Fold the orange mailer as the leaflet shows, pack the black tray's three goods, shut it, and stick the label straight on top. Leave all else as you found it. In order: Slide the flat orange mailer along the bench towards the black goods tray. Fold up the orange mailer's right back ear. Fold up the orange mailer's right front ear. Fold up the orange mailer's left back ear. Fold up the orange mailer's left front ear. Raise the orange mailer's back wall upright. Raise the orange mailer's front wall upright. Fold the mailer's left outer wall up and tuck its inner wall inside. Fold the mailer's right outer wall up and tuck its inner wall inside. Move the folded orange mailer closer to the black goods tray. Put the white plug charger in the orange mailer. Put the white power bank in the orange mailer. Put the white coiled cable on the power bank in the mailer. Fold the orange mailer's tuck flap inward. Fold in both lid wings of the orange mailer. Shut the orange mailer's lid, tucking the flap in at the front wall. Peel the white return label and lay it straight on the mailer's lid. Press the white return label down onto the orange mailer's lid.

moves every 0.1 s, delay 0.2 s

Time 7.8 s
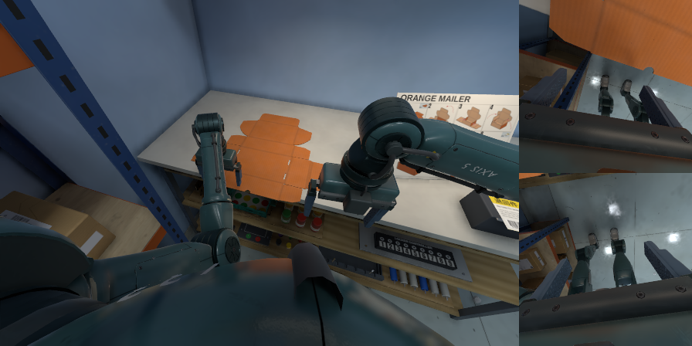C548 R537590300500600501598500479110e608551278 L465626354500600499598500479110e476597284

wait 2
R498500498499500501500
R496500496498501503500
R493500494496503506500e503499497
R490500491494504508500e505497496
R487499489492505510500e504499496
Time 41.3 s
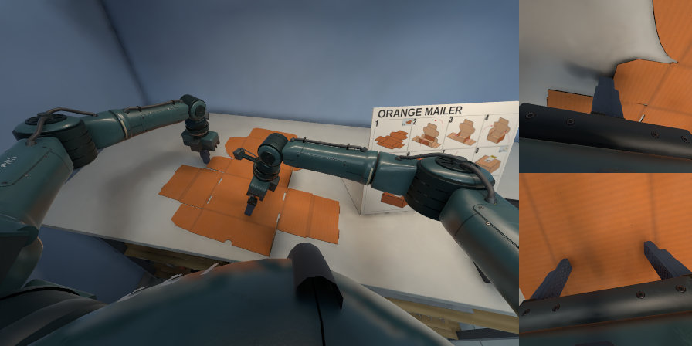C548 R491625338476597508529500596109e569560296 L448625378499600501596501472000e410553316

L516485497499501498500
L519486496
L524488494
L528491493
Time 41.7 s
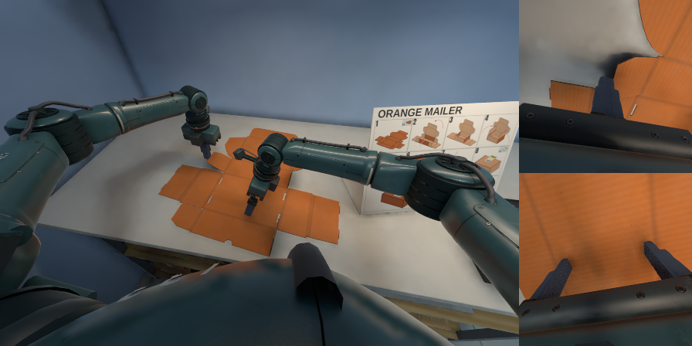C548 R491625338476597508529500596109e569560297 L450618377499600501596502472000e410550316

L532496492
L530499493e511496505
R497516501 L529504493
L527510493
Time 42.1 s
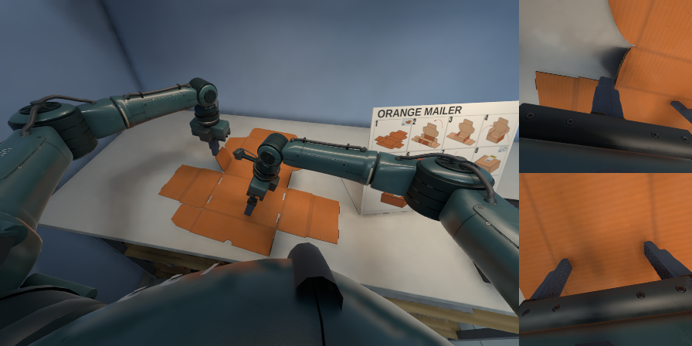C548 R491625338476597508529500596109e569560296 L460613374500600500596500471000e412549318

L523518494
L518523496
L512526498
L507525500
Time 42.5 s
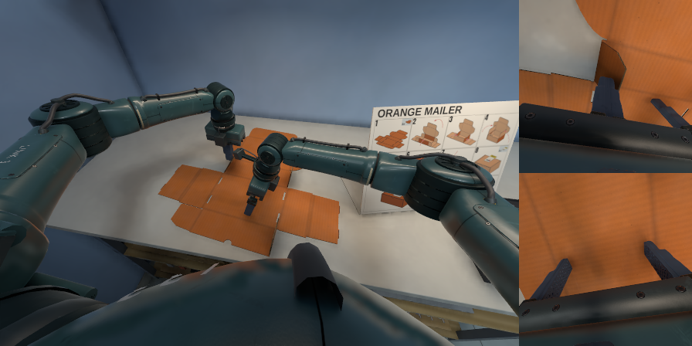C548 R491625338476597508529500596109e569560297 L472616371500600500596500471000e418550320

L503519501
L500512502
L499506502
hold
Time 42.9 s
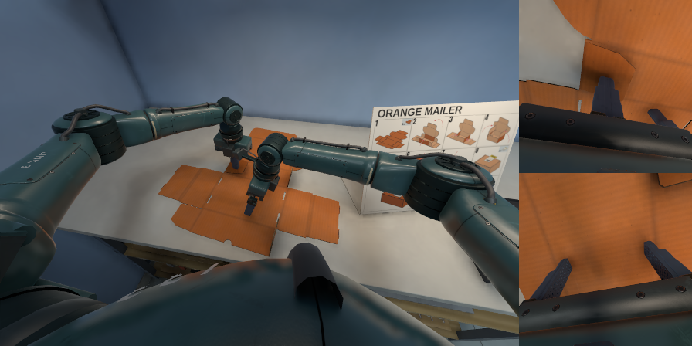C548 R491625338476597508529500596109e569560297 L476625370500600500596500471000e422554320

hold
L484494485
L469486469
L456486462e444487478
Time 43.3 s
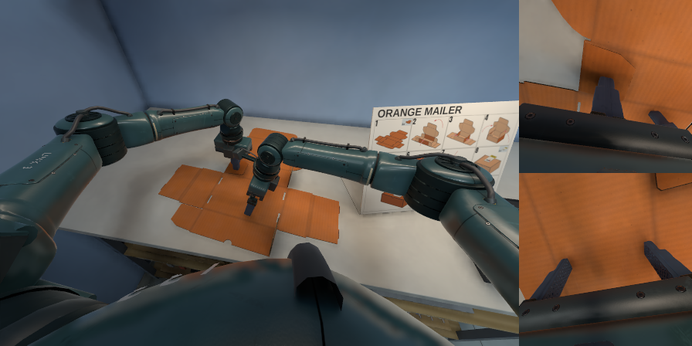C548 R491625338476597508529500596109e569560297 L476625370500600500596500471000e422555320

L453492464e448488474
L450497467
L449500467
L449503467
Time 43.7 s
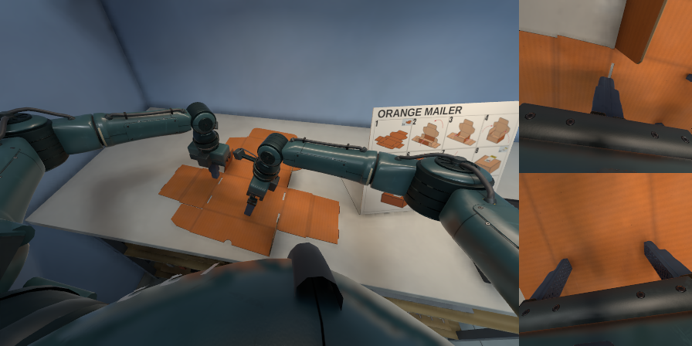C548 R491625338476597508529500596110e569560296 L458620353500600501596500471000e401551312

L452506465
L458511461
L466517460
L479521474
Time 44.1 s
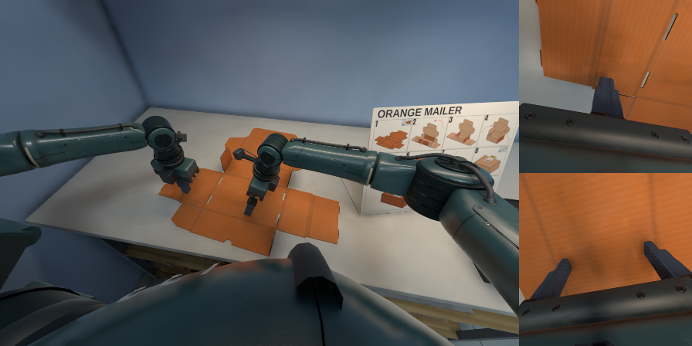C548 R491625338476597508529500596110e569560296 L438621338500600501596500471000e383548295

L490522492
L497515502
hold
hold
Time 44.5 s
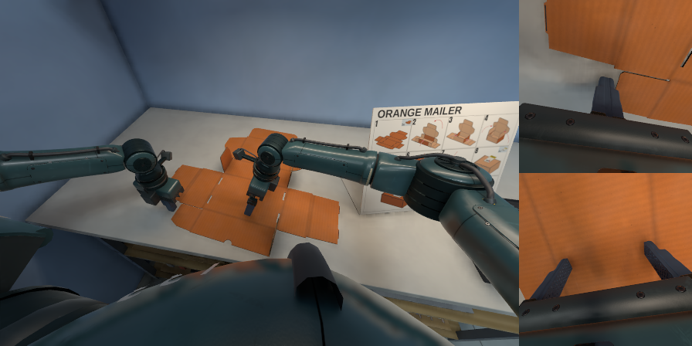C548 R491626338476597508529500596110e569560297 L430628329500600501596500471000e375547285

L500504502
L502502502
L507502500
L511502499
L509502499
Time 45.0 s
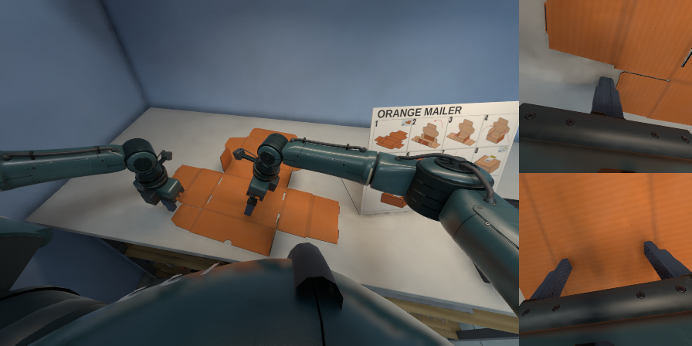C548 R491625338476597508529500596110e569560296 L430627329500600500596500471000e375547285

hold
hold
hold
L504501501
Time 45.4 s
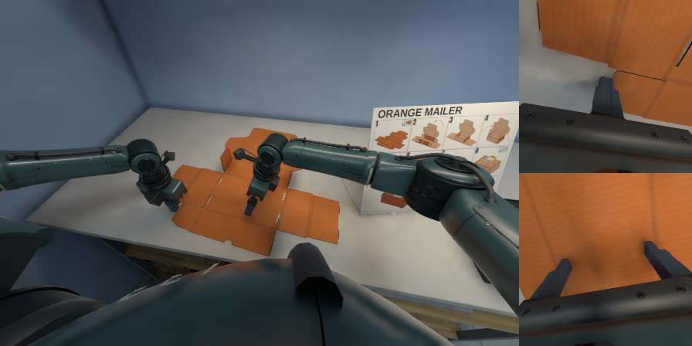C548 R491625338476597508529500596110e569560296 L432627328499600501596501471000e376548286

L504498501
L505494501
L506490500
L507488500
L509487499
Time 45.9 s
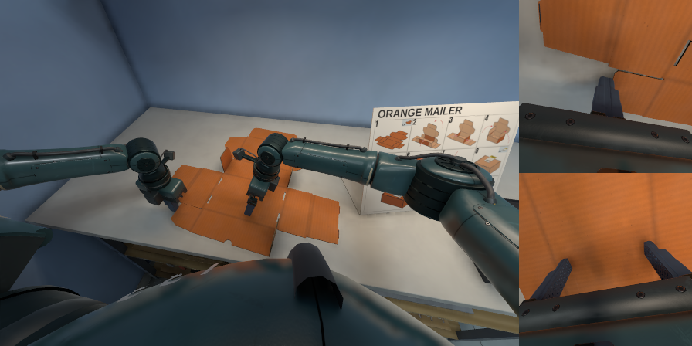C548 R491625338476597508529500596110e569560296 L432626328499600501596501471000e376547286

L512486499
L516485497
L519485496e503494507
L524487494e506495511
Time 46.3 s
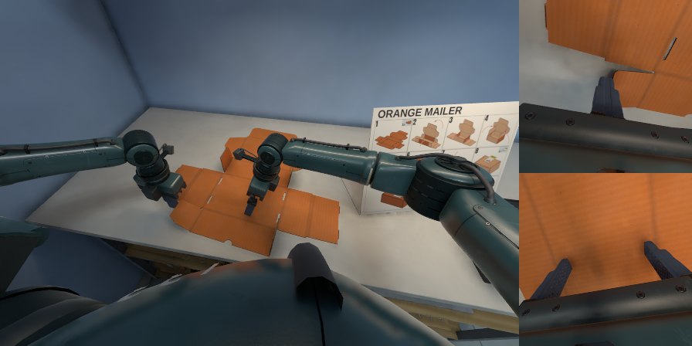C548 R491626338476597508529500596110e569560296 L434620328498600501596502472000e376546286

L528490493e508500513
L532496492
L530499493
L529503493
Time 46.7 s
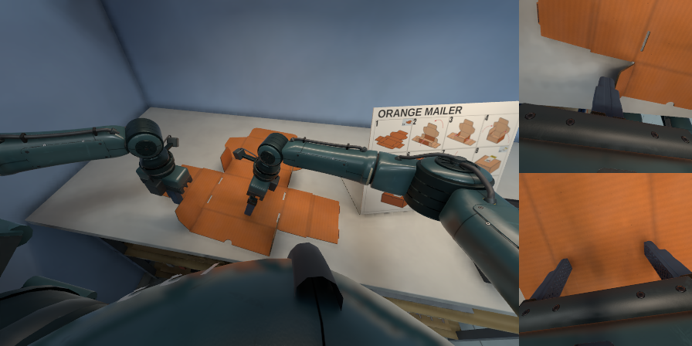C548 R491625338476597508529500596109e569560297 L442613325499600501596501471000e378544290

L527509494
L524517495
L519522496
L512525498
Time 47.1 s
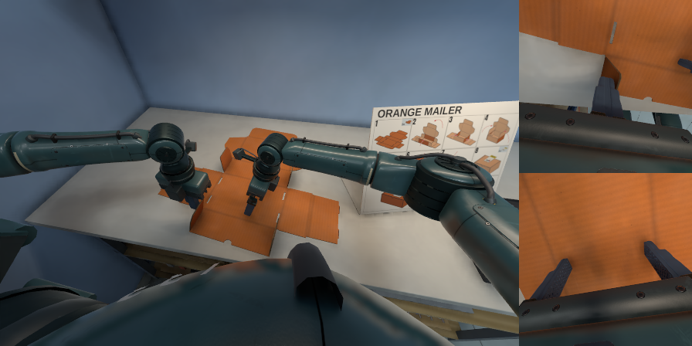C548 R491625338476597508529500596109e569560296 L453613322500600500596500471000e384547297

L507524499
L502518501
L500512502
L499506502
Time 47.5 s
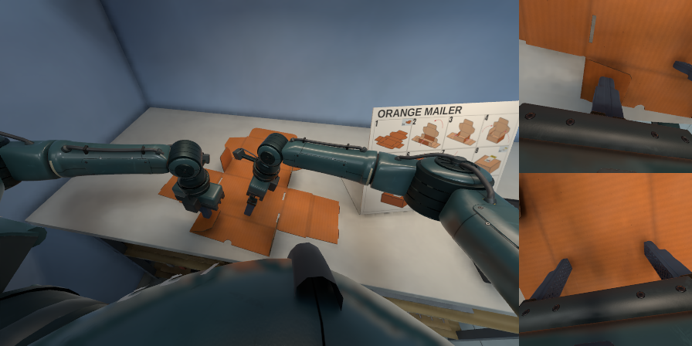C548 R491625338476597508529500596109e569560296 L460622320500600500596500471000e389552302

hold
hold
L489494482
L478486465
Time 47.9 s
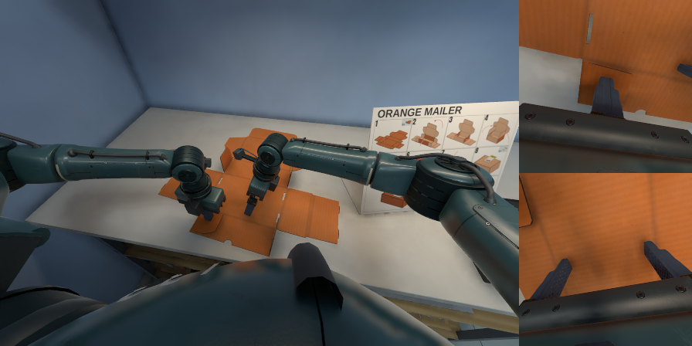C548 R491625338476597508529500596109e569560297 L460625320500600500596500471000e390554302

L466488465
L463494478
R498517499 L476498495
R499518497 L493498509
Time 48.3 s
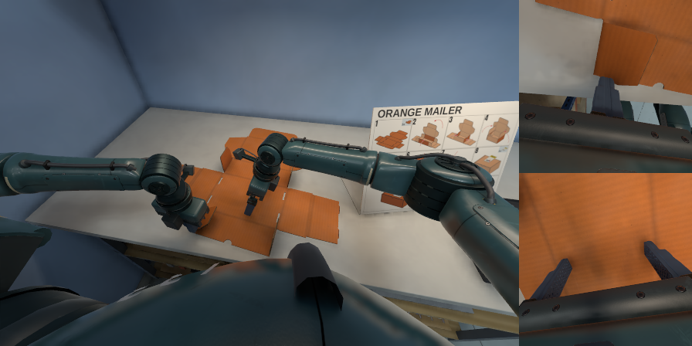C548 R491625338476597508529500596109e569560297 L451621308500600501596500471000e381550293

L502494514
L503489512
L503486513e502493506
L505485517
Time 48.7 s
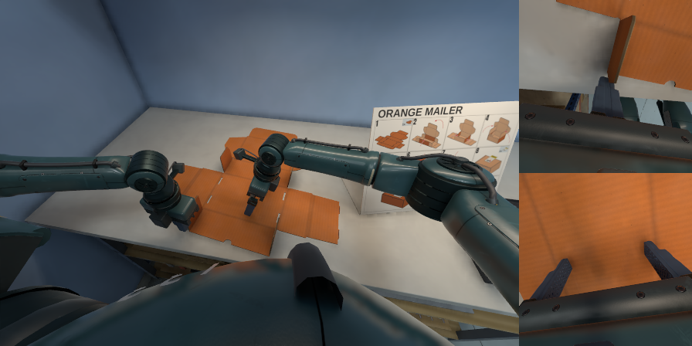C548 R491625338475596508529499596109e570560296 L447618309500600500596500471000e377548287

L506484523
L507485528
L508488532
L510493533
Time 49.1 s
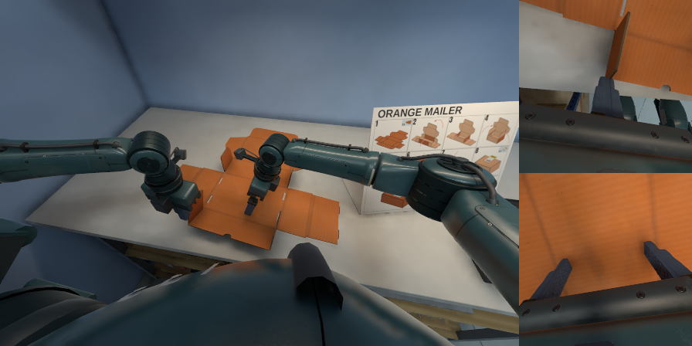C548 R491625338475596508529499596109e570560296 L449612313500600499596500471000e379545291

L510498534
L509504534
L509509532
L507513527
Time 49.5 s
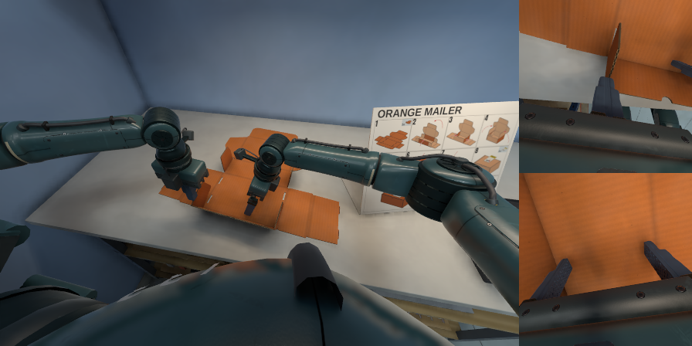C548 R491625338474596508529499596109e570560296 L452607327500600500596500471000e383545297

L504511517
hold
hold
L502498511
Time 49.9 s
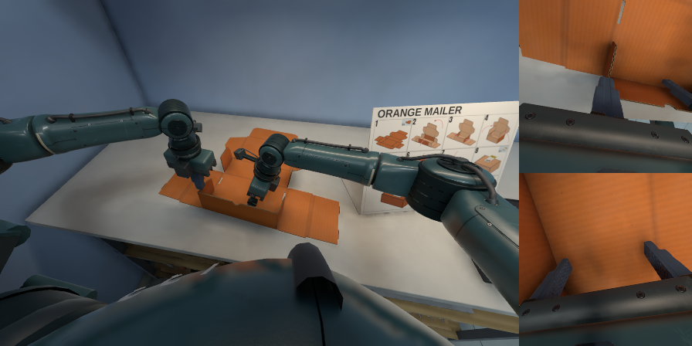C548 R491625338474596508529499596109e570560296 L455608335500600500596500471000e388546302

L505488522e510494510
L510482537e518492517
L514484546e526494522
L516492553e533497525
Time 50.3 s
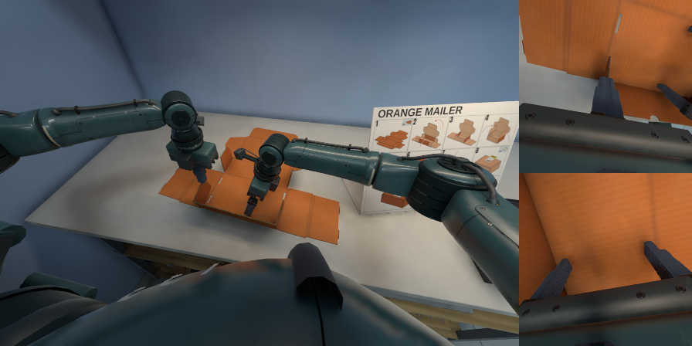C548 R491625338474596508529499596109e570560296 L456605340500600500596500471000e390545304

Re497505499 L517499555e537499524
L517503556e542501524
L517504556e545501522
R500518500 L516508554e548503519
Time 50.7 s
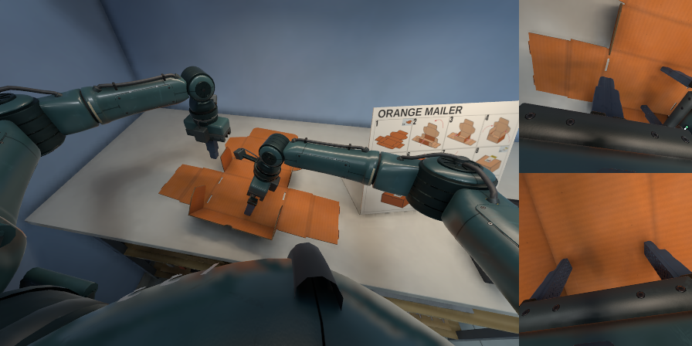C548 R491625338475596508529499596109e570560296 L463602362500600499596499471000e403544313

R500518502 L515513552e552504516
L512527542
R501518502 L509542530
L504543516
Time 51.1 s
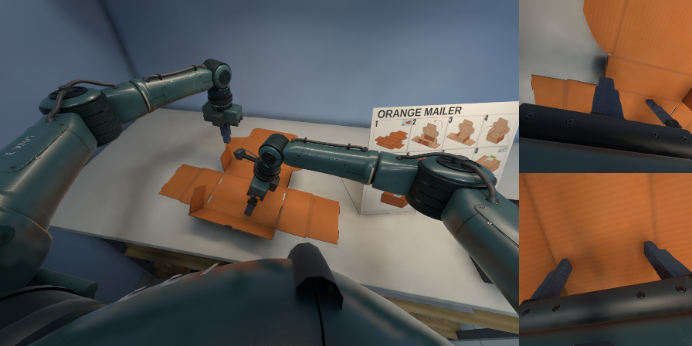C548 R491625338475596508529500596109e570559297 L470605383501600499596499471000e424545322

L500532506
L497518497
L496508490
L495499489
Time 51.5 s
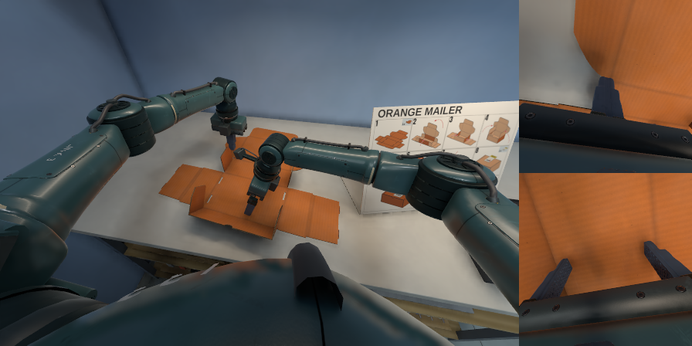C548 R491625338475596508529500596109e570559297 L471618388500600500596500471000e436551323

L496493490500500500500
R501518503 L495490488501500500500
L494488485503500499500
L492488481509500497500e456491488
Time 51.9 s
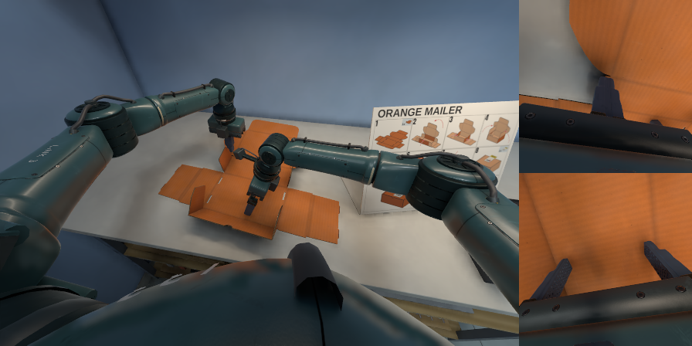C548 R491625338475596508529500596109e570559296 L470616384501600503596500471000e428551322

L491488476514500495500
L490491472515500495500
L489495469514500495500
L489502468513500496500
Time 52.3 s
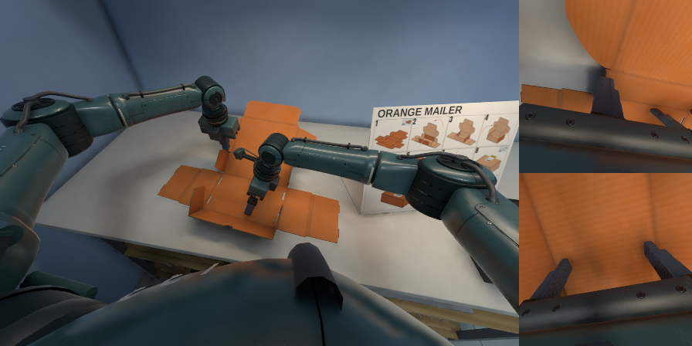C548 R491625338475596508528500596109e569559297 L468608377507597522596500471000e411547317

L489506468511500496500
L490511470506500497500
L491514475502500498500
L494512485
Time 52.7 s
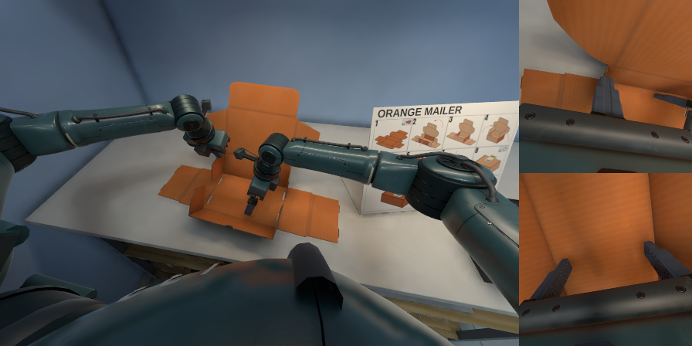C548 R491625338475596508528500596109e569559297 L464606364512590541596500471000e394547307

L497509495
hold
hold
R500507501 L499506501
R500495499499500499470
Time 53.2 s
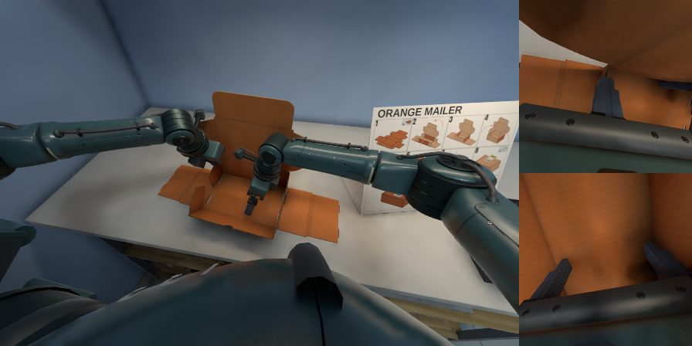C548 R491625338475596508528500596109e569559297 L462607358514589543596499471000e388548302

R503483497499500498500 L499506501499500501500
R506471494499500496500
R510463489498500493500e506473504
R514458484497500491500e507468504
